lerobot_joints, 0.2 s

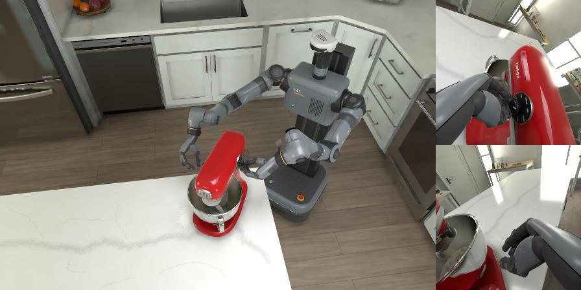R joints 61 38 -16 70 49 -73 70, 798 -225 1079, 26 68 -68, 85 -49 -17, 11, tips 17 33 124, 25 61 125, 6 61 125, -14 61 121. L joints 72 13 -2 72 48 -84 86, 741 -7 1190, 1 -95 -32, -87 -17 46, 0, tips 12 -45 121, 25 -63 124, 6 -53 126, -13 -51 121. Torso joints 572. Base. Camera 1445 397 2255, -52 -39 -76, -58 81 -2
{"right_j1.pos": 61.2, "right_j2.pos": 37.8, "right_j3.pos": -15.8, "right_j4.pos": 70.5, "right_j5.pos": 49.5, "right_j6.pos": -72.9, "right_j7.pos": 70.0, "right_grip.pos": 12, "right_thumb_x.pos": 17.2, "right_thumb_y.pos": 33.2, "right_thumb_z.pos": 123.5, "right_index_x.pos": 24.8, "right_index_y.pos": 61.0, "right_index_z.pos": 124.7, "right_middle_x.pos": 5.6, "right_middle_y.pos": 61.0, "right_middle_z.pos": 125.1, "right_ring_x.pos": -13.9, "right_ring_y.pos": 61.3, "right_ring_z.pos": 121.0, "left_j1.pos": 71.6, "left_j2.pos": 13.0, "left_j3.pos": -2.3, "left_j4.pos": 72.2, "left_j5.pos": 48.3, "left_j6.pos": -83.7, "left_j7.pos": 86.4, "left_grip.pos": 0, "left_thumb_x.pos": 12.1, "left_thumb_y.pos": -45.2, "left_thumb_z.pos": 120.7, "left_index_x.pos": 24.9, "left_index_y.pos": -62.6, "left_index_z.pos": 124.1, "left_middle_x.pos": 5.6, "left_middle_y.pos": -53.1, "left_middle_z.pos": 125.7, "left_ring_x.pos": -12.9, "left_ring_y.pos": -51.2, "left_ring_z.pos": 120.9, "t1.pos": 571.5, "forward.pos": 0.0, "left.pos": 0.0, "turn_left.pos": 0.0}

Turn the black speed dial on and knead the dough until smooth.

{"right_j1.pos": 60.9, "right_j2.pos": 37.9, "right_j3.pos": -15.7, "right_j4.pos": 71.0, "right_j5.pos": 49.5, "right_j6.pos": -73.0, "right_j7.pos": 70.2, "right_grip.pos": 12, "right_thumb_x.pos": 17.2, "right_thumb_y.pos": 32.8, "right_thumb_z.pos": 123.6, "right_index_x.pos": 24.5, "right_index_y.pos": 61.3, "right_index_z.pos": 124.7, "right_middle_x.pos": 5.6, "right_middle_y.pos": 60.9, "right_middle_z.pos": 125.1, "right_ring_x.pos": -14.3, "right_ring_y.pos": 62.0, "right_ring_z.pos": 121.0, "left_j1.pos": 72.3, "left_j2.pos": 13.0, "left_j3.pos": -1.8, "left_j4.pos": 71.4, "left_j5.pos": 49.1, "left_j6.pos": -84.9, "left_j7.pos": 87.5, "left_grip.pos": 0, "left_thumb_x.pos": 18.9, "left_thumb_y.pos": -62.7, "left_thumb_z.pos": 112.6, "left_index_x.pos": 24.0, "left_index_y.pos": -49.4, "left_index_z.pos": 119.4, "left_middle_x.pos": 5.6, "left_middle_y.pos": -42.1, "left_middle_z.pos": 120.4, "left_ring_x.pos": -13.0, "left_ring_y.pos": -51.1, "left_ring_z.pos": 120.9, "t1.pos": 571.9, "forward.pos": 0.1, "left.pos": 0.0, "turn_left.pos": 0.0}
